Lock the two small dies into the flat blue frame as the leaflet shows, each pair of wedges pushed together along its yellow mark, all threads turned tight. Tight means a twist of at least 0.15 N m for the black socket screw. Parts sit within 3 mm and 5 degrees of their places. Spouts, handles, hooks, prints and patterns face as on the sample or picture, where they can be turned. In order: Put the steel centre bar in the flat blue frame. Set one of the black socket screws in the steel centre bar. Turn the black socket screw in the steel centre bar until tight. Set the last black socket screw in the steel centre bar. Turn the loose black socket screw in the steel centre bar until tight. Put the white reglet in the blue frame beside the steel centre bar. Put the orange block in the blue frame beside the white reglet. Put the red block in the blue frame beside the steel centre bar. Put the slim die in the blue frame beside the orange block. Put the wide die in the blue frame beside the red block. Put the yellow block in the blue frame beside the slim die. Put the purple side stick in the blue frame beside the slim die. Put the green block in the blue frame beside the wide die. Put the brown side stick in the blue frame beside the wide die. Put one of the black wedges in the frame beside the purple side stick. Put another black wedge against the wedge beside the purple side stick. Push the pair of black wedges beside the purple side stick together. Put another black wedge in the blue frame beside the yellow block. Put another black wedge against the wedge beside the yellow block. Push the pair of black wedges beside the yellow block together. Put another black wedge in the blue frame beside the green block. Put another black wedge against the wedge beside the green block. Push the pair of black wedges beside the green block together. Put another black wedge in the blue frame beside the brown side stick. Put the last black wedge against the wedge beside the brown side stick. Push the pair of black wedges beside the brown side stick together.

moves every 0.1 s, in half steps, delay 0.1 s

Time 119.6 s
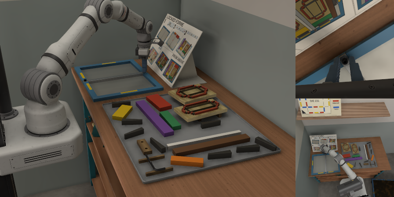C526 R496670681500600500498500400019e452576607

R500498500500386500500
R500500500500386500500
R498500501500386500500
R500500500500388500500
R500500500500388500500
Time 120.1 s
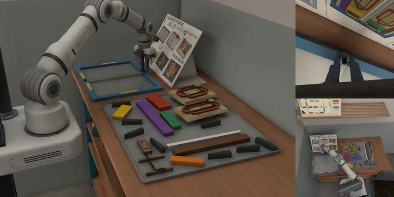C526 R496670681500600500587500451019e452576607

R500500500500388500500
R500500500500386500500
R499498498500386500500
R499498498500386500500
R500498500500388500500
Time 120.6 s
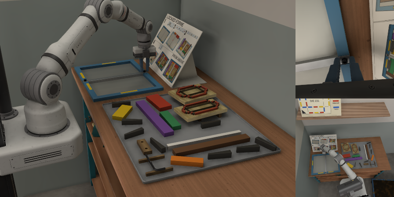C526 R496670681500600500593500536019e452576607

R500500500500388500500
R500500500498388501500
R500500500498386501500
R500500500501386502500
R500500500501386502500
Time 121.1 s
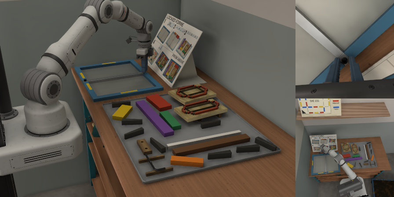C526 R496670681500600500513500599019e452576607

R500498500501388502500
R500500500500388500500
R499500498500388500500
R499500498500418500500
R500498500500460500500
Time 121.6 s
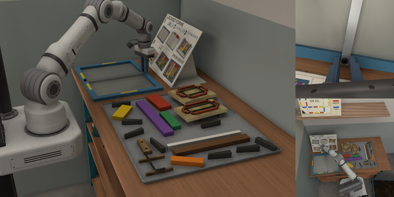C526 R496670681500600500430500571019e452576607

hold
hold
R500500500501500502489
hold
hold
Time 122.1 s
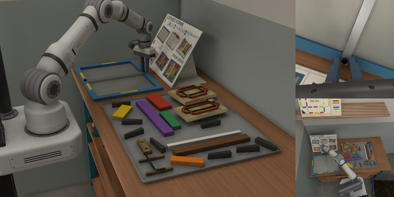C526 R496670681500600500426500568019e452576607

hold
R500498500500502500500
R500498500499532498500
R500498500499574498496
R500500500499604498500
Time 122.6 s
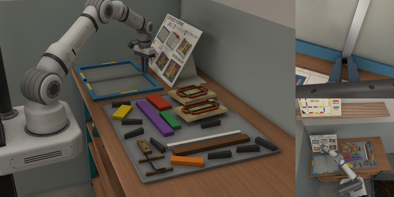C526 R496670681500600500436500577011e452576607

R500500500502612499500
R500500500502612499504
R500500500500612500500
R500500500500612500500
R500500500499612498500
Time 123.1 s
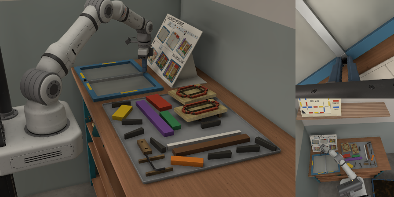C526 R496670681500600500536500593011e452576607

R500500500499592498500
R500500500500564500500
R500500500500546500500
R500500500500540500500
R500500500500538500500
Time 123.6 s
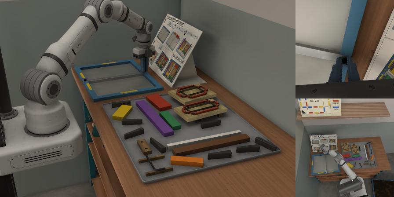C526 R496670681500600500581500558011e452576607

R500500500500536500500
R500500500500556500500
R500500500500586500500
R500500500500606500500
R500500500499612498500
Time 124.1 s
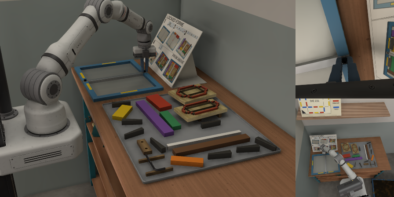C526 R496670681500600500599500512011e452576607

R500500500499612498500
R500500500499614498500
R500500500500614500500
R500500500500614500500
R500500500500612500500
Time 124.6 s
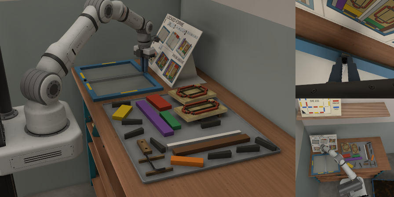C526 R496670681500600500566500424011e452576607

R500500500499612498500
R500500500499612498500
R500500500499614498500
R500500500500614500500
R500500500500612500500
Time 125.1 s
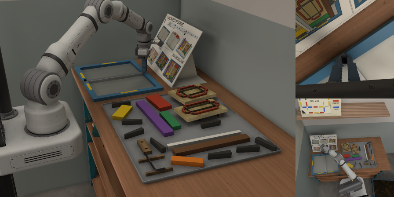C526 R496670681500600500465500406011e452576607

R500500500500592500500
R500500500499564498500
R500500500499544498500
R500500500499538498500
R500500500500538500500
